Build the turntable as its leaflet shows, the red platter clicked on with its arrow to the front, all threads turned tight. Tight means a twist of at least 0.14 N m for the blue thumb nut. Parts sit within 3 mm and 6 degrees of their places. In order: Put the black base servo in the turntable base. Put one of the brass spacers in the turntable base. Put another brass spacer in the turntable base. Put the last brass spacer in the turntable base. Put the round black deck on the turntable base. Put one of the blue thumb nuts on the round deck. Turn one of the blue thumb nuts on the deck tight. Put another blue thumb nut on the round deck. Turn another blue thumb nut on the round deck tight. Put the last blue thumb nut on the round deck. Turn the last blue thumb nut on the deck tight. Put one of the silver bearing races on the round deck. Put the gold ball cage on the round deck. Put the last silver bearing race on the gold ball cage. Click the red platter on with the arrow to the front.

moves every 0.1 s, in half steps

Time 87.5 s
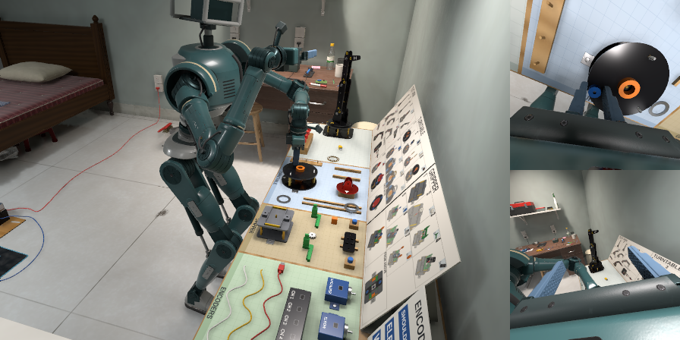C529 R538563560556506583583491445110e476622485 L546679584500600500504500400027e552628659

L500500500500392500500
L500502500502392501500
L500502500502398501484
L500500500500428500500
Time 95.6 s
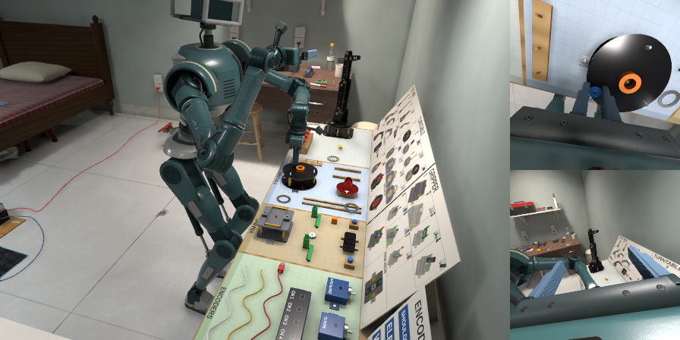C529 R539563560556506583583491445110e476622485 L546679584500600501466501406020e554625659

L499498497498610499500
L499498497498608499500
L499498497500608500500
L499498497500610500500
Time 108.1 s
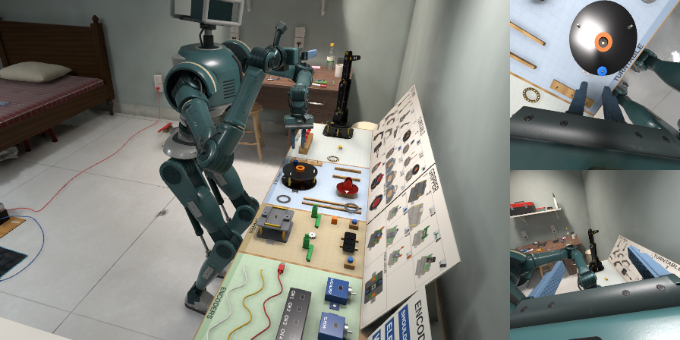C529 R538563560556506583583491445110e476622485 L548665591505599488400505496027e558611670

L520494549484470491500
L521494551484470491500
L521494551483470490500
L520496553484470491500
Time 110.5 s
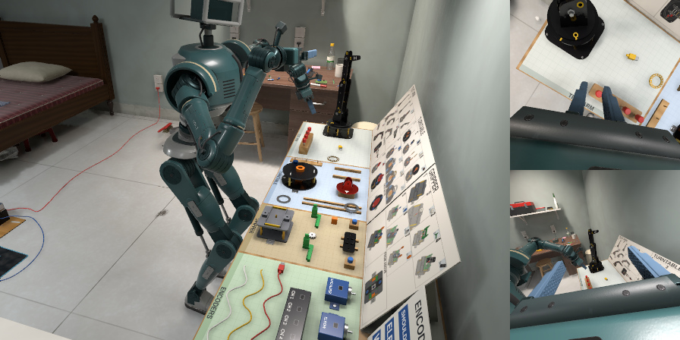C529 R538563560556506583583491445110e476622485 L575658674541591503507500400027e511597734

L512496544499476497500
L509498528499484497500
L505498512
L501500503
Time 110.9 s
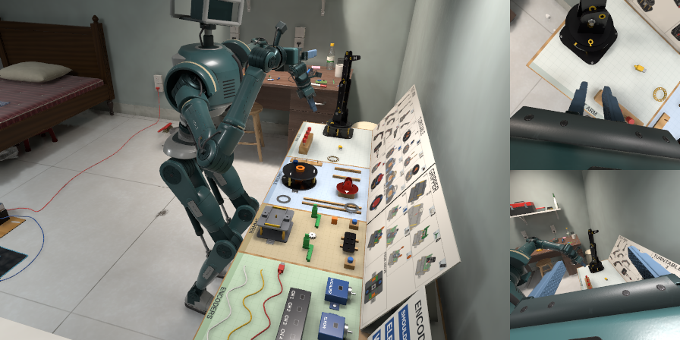C529 R538563560556506583583491445110e476622485 L577657679542591507517499401027e509596735

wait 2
B500499501
B501496502
B501492505
B502487508
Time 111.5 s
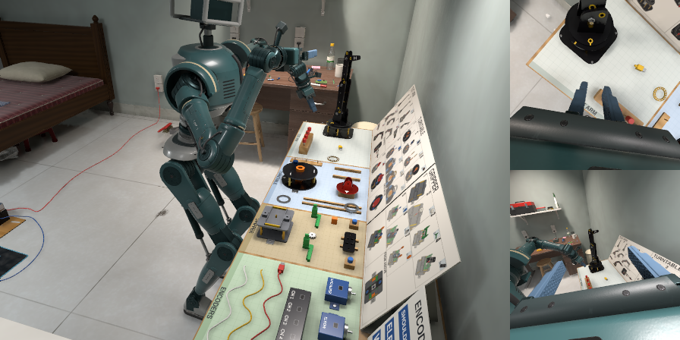C529 R539563559555506583583491445110e476622483 L576657678542591507517500402027e508596734

B503483510
B504479512
B504476514
B504473517
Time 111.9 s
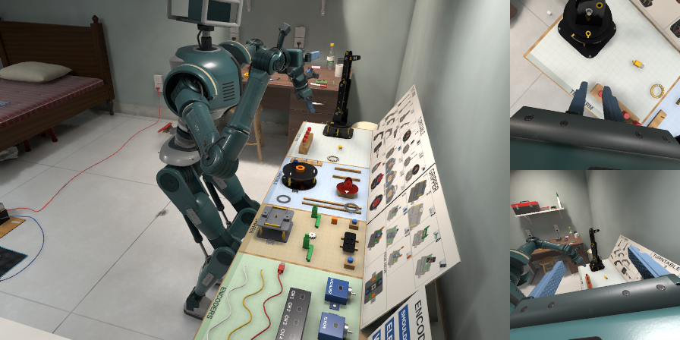C529 R540563553552506585585491448110e480622475 L572657674541591508521500402027e502596727

B505470519
B506467520
B506466520
B506465521
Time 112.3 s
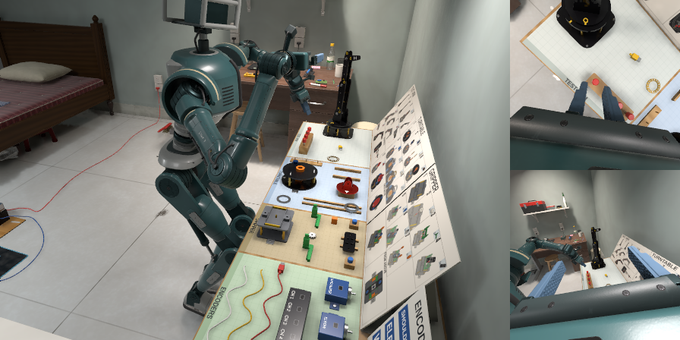C529 R541563544547506588588491453110e487622463 L567657666541591511527500404027e493596715

B506463523
B507462523
B507463523
L500500500 B506464522
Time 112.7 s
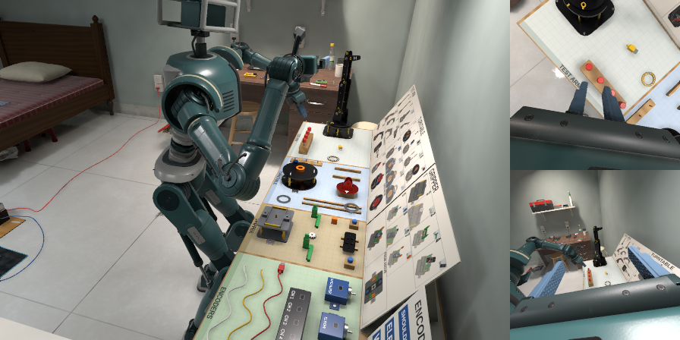C529 R544563533541506591591491460110e495622449 L561657658540591514533500406027e484596701

B506465521
B506466520
B506468520
B505471518
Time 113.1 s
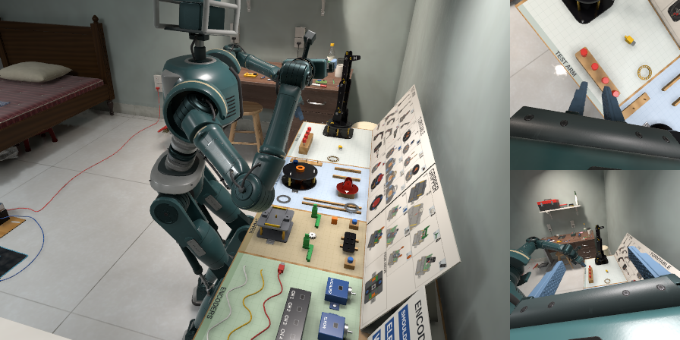C529 R547563524535506593593491466110e504622437 L556657649539591516539500408027e477596688

B504474516
B504477514
B503481512
B502485509
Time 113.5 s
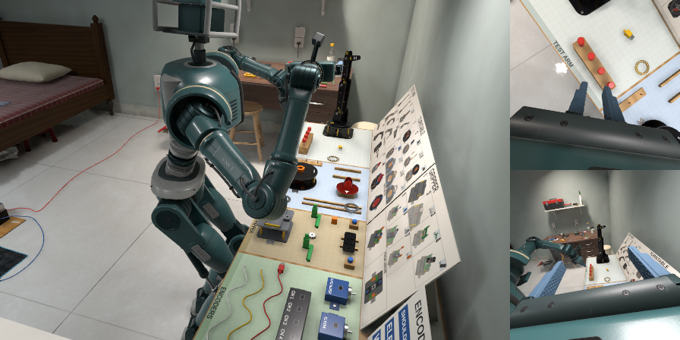C529 R549563518531506595595491470110e510622429 L553657643538591518543500410027e472596678

B502489506
B501493504
hold
hold
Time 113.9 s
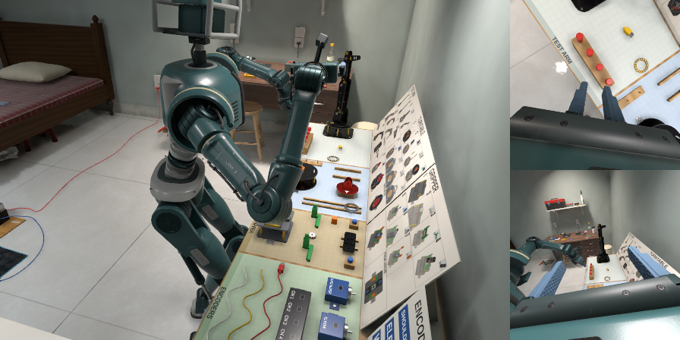C529 R550563516529506595595491471110e512622426 L552657641538591519545500410027e470596675

hold
hold
hold
hold
hold
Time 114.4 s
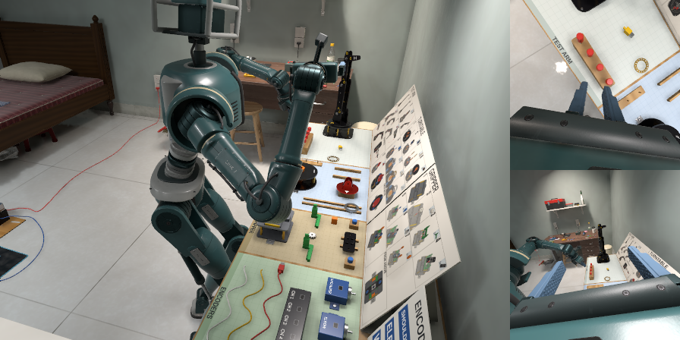C529 R550563516530506595595491471110e512622426 L552657641538591519545500410027e470596675

R496510479500508504460
R491522456502516508460
R487530439503524511460
R484536431501528514460
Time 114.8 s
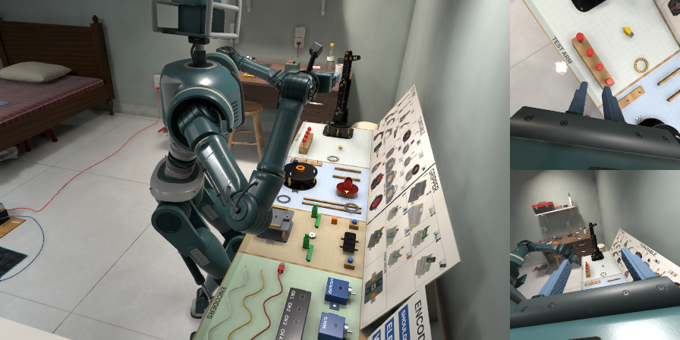C529 R548568506542507590591498458083e500623419 L552657641538591518544500410027e470596675

R482540423500530516460e399524467
R481542417501532514460e413548494
R482546416500532516463e430562513
R483544414502532517500
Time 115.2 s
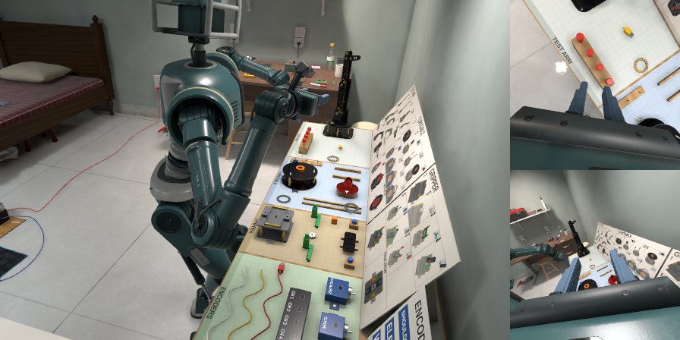C529 R544578488561513578578508438047e481632417 L552657641538591518544499410027e470596675

R482544411502534517500
R479546412502534517500
R481544413502534517500
R480544410502532517500
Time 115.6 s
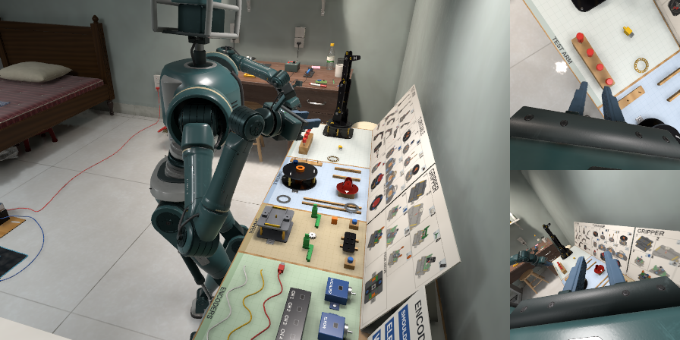C529 R539587468577520561558518421033e470645424 L552657641538591518545500410027e470596675

R480546410502532517500
R480546410502534517500
R478546411502534517500
R477546408502534517500
